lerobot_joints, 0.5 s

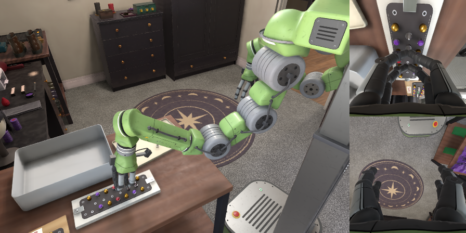R joints -11 -52 91 80 105 164 26, 362 -141 61, 0 0 -100, 0 100 0, 126, tips 18 -74 147, 18 74 147, -18 74 147, -18 -74 147. L joints 63 13 34 77 121 141 46, 303 670 57, 6 25 -97, -97 24 0, 0, tips 18 6 145, 18 -4 145, -18 -5 146, -18 7 146. Torso joints 625. Base. Camera -209 836 705, 63 -51 -59, -65 -76 -4
{"right_j1.pos": -11.2, "right_j2.pos": -52.4, "right_j3.pos": 91.1, "right_j4.pos": 79.6, "right_j5.pos": 105.3, "right_j6.pos": 164.5, "right_j7.pos": 26.4, "right_grip.pos": 100, "right_thumb_x.pos": 18.4, "right_thumb_y.pos": -73.8, "right_thumb_z.pos": 146.7, "right_index_x.pos": 18.4, "right_index_y.pos": 73.6, "right_index_z.pos": 146.7, "right_middle_x.pos": -18.4, "right_middle_y.pos": 73.6, "right_middle_z.pos": 146.7, "right_ring_x.pos": -18.4, "right_ring_y.pos": -73.6, "right_ring_z.pos": 146.7, "left_j1.pos": 63.1, "left_j2.pos": 13.1, "left_j3.pos": 33.8, "left_j4.pos": 77.4, "left_j5.pos": 121.4, "left_j6.pos": 141.2, "left_j7.pos": 46.5, "left_grip.pos": 0, "left_thumb_x.pos": 18.5, "left_thumb_y.pos": 5.6, "left_thumb_z.pos": 145.3, "left_index_x.pos": 18.4, "left_index_y.pos": -3.6, "left_index_z.pos": 145.1, "left_middle_x.pos": -18.4, "left_middle_y.pos": -5.1, "left_middle_z.pos": 146.0, "left_ring_x.pos": -18.4, "left_ring_y.pos": 6.8, "left_ring_z.pos": 145.9, "t1.pos": 624.8, "forward.pos": 0.0, "left.pos": 0.0, "turn_left.pos": 0.0}

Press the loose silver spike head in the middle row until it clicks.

{"right_j1.pos": -11.1, "right_j2.pos": -52.5, "right_j3.pos": 91.1, "right_j4.pos": 79.7, "right_j5.pos": 105.3, "right_j6.pos": 164.5, "right_j7.pos": 26.4, "right_grip.pos": 100, "right_thumb_x.pos": 18.4, "right_thumb_y.pos": -73.8, "right_thumb_z.pos": 146.7, "right_index_x.pos": 18.4, "right_index_y.pos": 73.6, "right_index_z.pos": 146.7, "right_middle_x.pos": -18.4, "right_middle_y.pos": 73.6, "right_middle_z.pos": 146.7, "right_ring_x.pos": -18.4, "right_ring_y.pos": -73.6, "right_ring_z.pos": 146.7, "left_j1.pos": 63.1, "left_j2.pos": 12.9, "left_j3.pos": 34.3, "left_j4.pos": 77.3, "left_j5.pos": 120.9, "left_j6.pos": 141.8, "left_j7.pos": 46.0, "left_grip.pos": 24, "left_thumb_x.pos": 18.5, "left_thumb_y.pos": 23.1, "left_thumb_z.pos": 146.5, "left_index_x.pos": 18.4, "left_index_y.pos": -23.0, "left_index_z.pos": 146.1, "left_middle_x.pos": -18.4, "left_middle_y.pos": -23.0, "left_middle_z.pos": 146.2, "left_ring_x.pos": -18.4, "left_ring_y.pos": 23.2, "left_ring_z.pos": 145.9, "t1.pos": 624.7, "forward.pos": 0.1, "left.pos": 0.0, "turn_left.pos": 0.0}
